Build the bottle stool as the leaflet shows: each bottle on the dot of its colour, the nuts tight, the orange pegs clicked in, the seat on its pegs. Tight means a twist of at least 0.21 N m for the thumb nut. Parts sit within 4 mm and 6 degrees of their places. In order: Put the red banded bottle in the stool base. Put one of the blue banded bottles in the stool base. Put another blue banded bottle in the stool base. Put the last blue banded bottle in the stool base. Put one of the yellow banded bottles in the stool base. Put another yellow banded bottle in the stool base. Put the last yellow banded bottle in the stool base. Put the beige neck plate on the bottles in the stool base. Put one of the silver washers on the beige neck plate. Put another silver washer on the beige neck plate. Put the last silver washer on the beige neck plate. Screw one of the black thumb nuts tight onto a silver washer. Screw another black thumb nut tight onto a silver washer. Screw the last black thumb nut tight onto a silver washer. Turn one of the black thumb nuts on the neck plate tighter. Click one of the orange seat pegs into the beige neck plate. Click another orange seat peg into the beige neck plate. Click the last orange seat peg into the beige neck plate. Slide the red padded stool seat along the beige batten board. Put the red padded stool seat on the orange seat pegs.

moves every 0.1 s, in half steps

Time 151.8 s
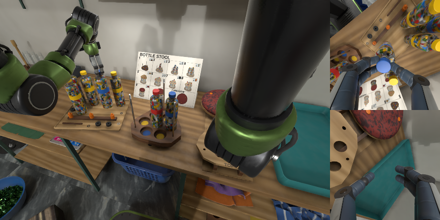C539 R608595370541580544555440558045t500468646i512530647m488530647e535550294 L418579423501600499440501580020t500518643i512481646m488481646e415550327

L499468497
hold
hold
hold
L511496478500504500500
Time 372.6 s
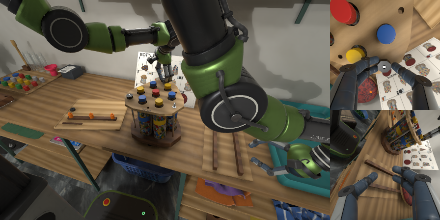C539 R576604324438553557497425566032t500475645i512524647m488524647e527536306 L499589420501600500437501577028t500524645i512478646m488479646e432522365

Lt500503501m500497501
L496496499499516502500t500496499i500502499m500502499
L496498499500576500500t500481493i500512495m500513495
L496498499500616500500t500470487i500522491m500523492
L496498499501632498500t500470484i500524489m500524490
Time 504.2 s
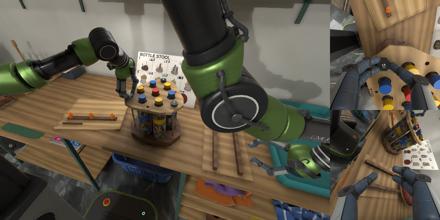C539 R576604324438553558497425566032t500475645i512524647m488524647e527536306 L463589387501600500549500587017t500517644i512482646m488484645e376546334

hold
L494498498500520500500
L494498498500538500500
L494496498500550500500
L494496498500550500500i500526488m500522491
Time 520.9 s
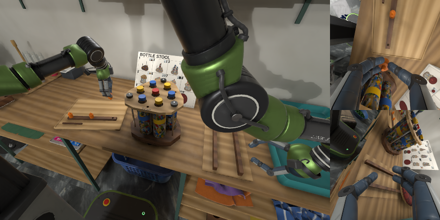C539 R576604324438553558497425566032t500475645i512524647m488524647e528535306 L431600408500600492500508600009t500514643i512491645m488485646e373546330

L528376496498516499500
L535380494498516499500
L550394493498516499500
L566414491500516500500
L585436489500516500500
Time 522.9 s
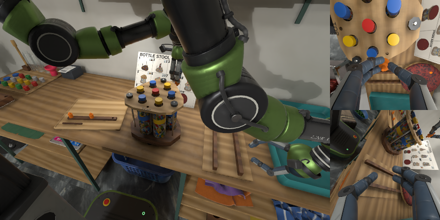C539 R576604324438553557497425566032t500475645i512524647m488524647e527536306 L515577398496600491541510591009t500514643i512491645m488485646e429528355

L503540497
L498524499
hold
hold
Lm500529484
hold
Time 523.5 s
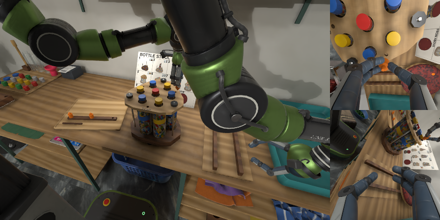C539 R576604324438553558497425566032t500475645i512524647m488524647e527536306 L515581399496600492541509591009t500514643i512491645m488485646e429527355

hold
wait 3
L489506503
L482514505
L481520507
L486518504
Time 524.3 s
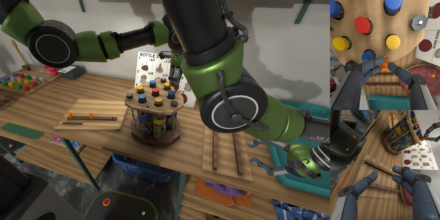C539 R576604324438553558497425566032t500475645i512524647m488524647e527536306 L513583399496600492541509591009t500514643i512491645m488485646e427529355

L493516502
L496516499
L499516497
L497516497t500474486i500520490
L497520497
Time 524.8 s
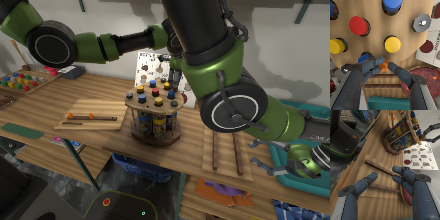C539 R576604324438553558497425566032t500475645i512524647m488524647e527536306 L513587400497600492541509591008t500514643i512491645m488485646e427529355

L494522498
hold
L497512497
L497512497500500500500
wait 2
L497502497
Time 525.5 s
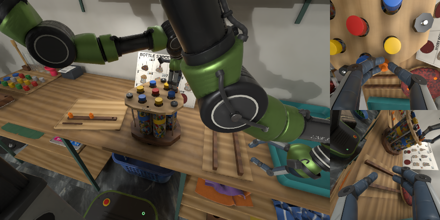C539 R576604324438553558497425566032t500475645i512524647m488524647e527535306 L512588400497600492541509591008t500514643i512491645m488485645e427529355

L497496497
L497494497
hold
hold
hold
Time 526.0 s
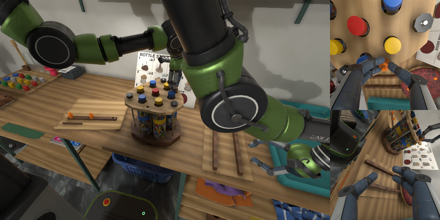C539 R576604324438553557497425566032t500475645i512524647m488524647e527536306 L512588400497600492541509591009t500514644i512491645m488485645e427529355

L497498497
Lt500480490i500515493m500523488
Lt500493497i500505498m500508497
Lt500501500i500499500m500499500
Lt500502500i500498500m500498500
Lt500502500i500497500m500497500
Lt500502500i500497500m500497500
Lt500502500i500497500
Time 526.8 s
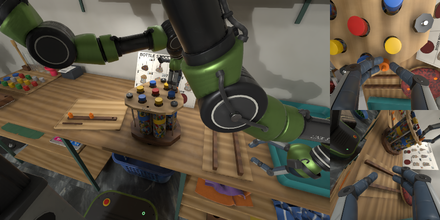C539 R576604324438553558497425566032t500475645i512524647m488524647e527536306 L512588400497600492541509591016t500518644i512488645m488482646e427529355

Li500497500
L498496499t500503500i500495500m500498500
L496476499t500503501i500492501m500497501
L492456500t500503501i500493501
L477448499500498500500t500503501i500495501
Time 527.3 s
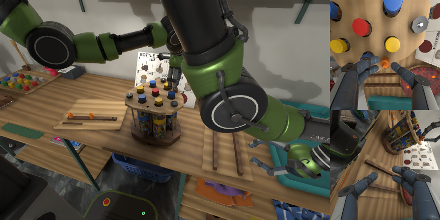C539 R576604324438553558497425566032t500475645i512524647m488524647e527536306 L512583400497600492541509591026t500522645i512480646m488478647e426529355

L460454502500494500500m500499500
L430470503500488500500m500499500
L403484508500482500500i500499500
L380494509499478502500i500499500
L367498511499476502500
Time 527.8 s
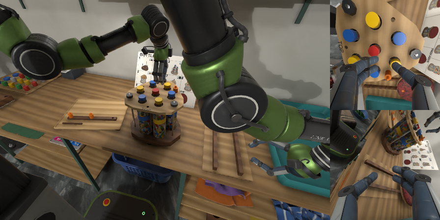C539 R576604324438553558497425566032t500475645i512524647m488524647e527536306 L494578402498600492530509595029t500523645i512478646m488478647e415536353

L360500511499474502500
L361500509500474500500
L361500509500474500500
L361500509499474502500
L360502511499474502500
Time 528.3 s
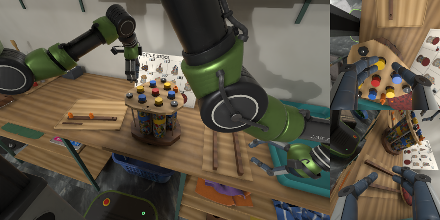C539 R576604324438553558497425566032t500475645i512524647m488524647e527535306 L464578404500600491511509599029t500523645i512477646m488478647e394544346

L360504511499474502500
L360514511499474502500
L365528511499474502500
L374548509499474502500
L381566507501474503500
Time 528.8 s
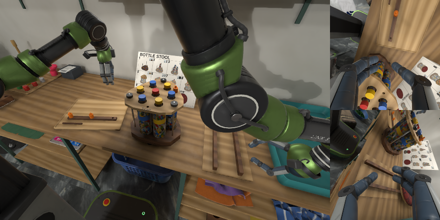C539 R576604324438553558497425566032t500475645i512524647m488524647e528535306 L435584407502600490491510599029t500523645i512477646m488478647e378546336

L391582506501474503500
L400594507502474501500
L406600506502474501500
L408602507502474501500
L408604505500474500500
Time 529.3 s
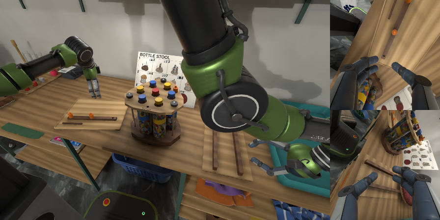C539 R576604324438553558497425566032t500475645i512524647m488524647e528535306 L414605409503600491472509595029t500523645i512477646m488477647e370546325

L408602505500474500500
L413600504502476501500
L421594505502478501500
L441582503502484501500
L462566501502490501500
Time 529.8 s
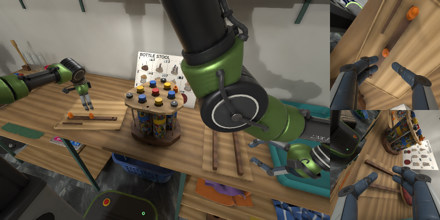C539 R576604324438553558497425566032t500475645i512524647m488524647e528535306 L397626411505600491457510590029t500523645i512477646m488477647e371545322

L483540501
hold
hold
hold
hold
L494516492500502500500t500498500i500502500m500502500
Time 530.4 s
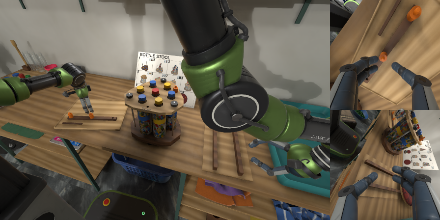C539 R576604324438553558497425566032t500475645i512524647m488524647e528535306 L396630411505600492455509589029t500523645i512477646m488477647e372546323

L493532487500504500500t500492498i500507498m500507498
L493542487t500497499i500503499m500503499
L496540492t500501500i500500501m500499500
L497528497t500504501i500497501m500497501
Li500498501
